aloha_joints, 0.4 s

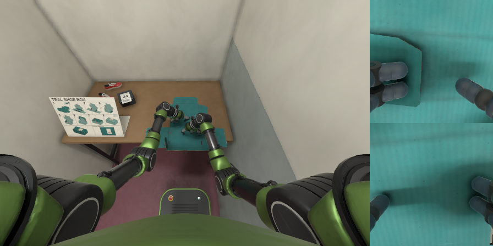R joints -14 11 84 36 -81 101, 548 -46 19, 11 -3 -99, -1 -100 2, 90, tips 0 -56 145, 12 52 147, -12 50 146. L joints -9 26 62 49 -75 86, 652 31 28, 19 -16 -97, -3 -99 16, 46, tips 0 32 129, 12 -31 131, -12 -31 132. Torso joints 665. Base. Head 0 57. Camera 102 0 857, 54 0 -84, 0 -100 0
[-0.157, 0.452, 1.075, 0.860, -1.303, 1.493, 0.37, 0.000, 0.032, 0.129, 0.012, -0.031, 0.131, -0.012, -0.031, 0.132, -0.242, 0.200, 1.471, 0.632, -1.414, 1.763, 0.72, 0.000, -0.056, 0.145, 0.012, 0.052, 0.147, -0.012, 0.050, 0.146, 0.665, 0.000, 0.000, 0.000, 0.000, 0.996]

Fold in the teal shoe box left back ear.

[-0.158, 0.458, 1.046, 0.867, -1.285, 1.475, 0.37, 0.000, 0.033, 0.130, 0.012, -0.031, 0.130, -0.012, -0.033, 0.132, -0.251, 0.202, 1.448, 0.605, -1.405, 1.761, 0.70, 0.000, -0.053, 0.146, 0.012, 0.052, 0.147, -0.012, 0.052, 0.147, 0.664, 0.000, 0.000, 0.000, -0.001, 0.996]
